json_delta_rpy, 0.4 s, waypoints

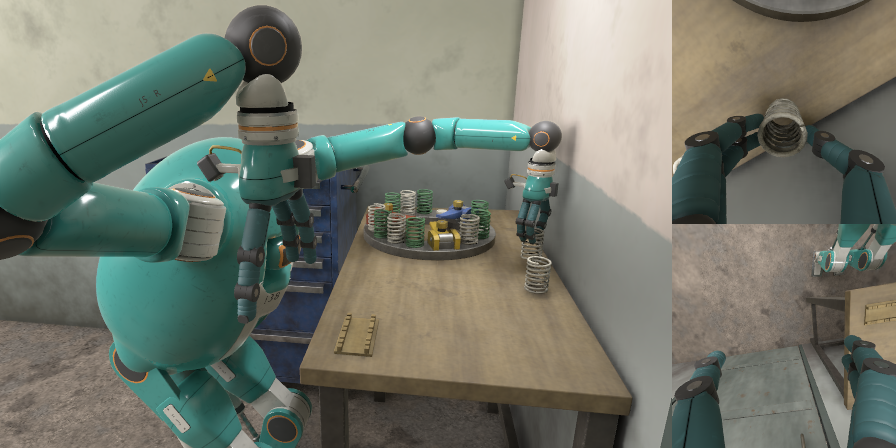R 328 -418 1069, 0 0 -100, 0 100 0, 126, tips 0 -75 146, 12 74 147, -12 74 147. L 663 342 886, 0 1 -100, 50 87 1, 41, tips 0 29 145, 12 -29 146, -12 -29 146. Base. Camera 535 -867 1287, -28 91 -31, 96 29 -2

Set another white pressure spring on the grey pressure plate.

{"right": {"position": {"x": -0.4, "y": -0.1, "z": 0.0}}, "left": {"position": {"x": -40.1, "y": 58.5, "z": 81.7}, "rotation": {"roll": -0.4, "pitch": 0.2, "yaw": -24.8}, "grip": 0.21, "thumb": {"thumb_x": 0.0, "thumb_y": -22.9, "thumb_z": -8.0}, "index": {"index_x": 0.0, "index_y": 19.0, "index_z": -5.0}, "middle": {"middle_x": 0.0, "middle_y": 21.0, "middle_z": -6.0}}, "base": {"forward": 0.1, "left": 0.0, "turn_left": 0.0}}
